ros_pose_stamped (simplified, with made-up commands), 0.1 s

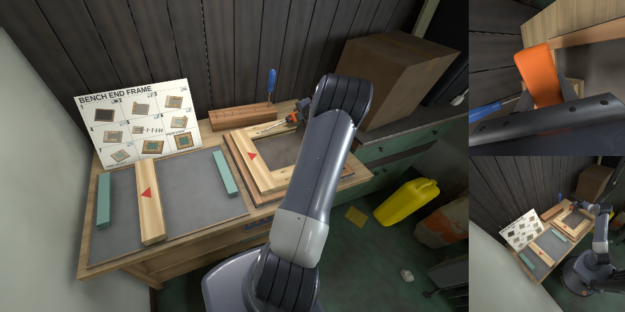R 625 -418 102, 71 -20 -67, -70 -18 -69, 42. Base. Head -20 49. Camera 14 122 680, 62 -23 -75, -35 -94 0
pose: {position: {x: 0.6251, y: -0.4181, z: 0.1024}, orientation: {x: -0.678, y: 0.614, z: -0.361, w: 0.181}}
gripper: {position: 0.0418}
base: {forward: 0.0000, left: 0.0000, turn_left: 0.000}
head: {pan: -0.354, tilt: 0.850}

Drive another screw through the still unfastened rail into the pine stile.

pose: {position: {x: 0.6251, y: -0.4093, z: 0.0976}, orientation: {x: -0.680, y: 0.615, z: -0.356, w: 0.181}}
gripper: {position: 0.0319}
base: {forward: 0.0000, left: -0.0001, turn_left: 0.000}
head: {pan: -0.352, tilt: 0.848}
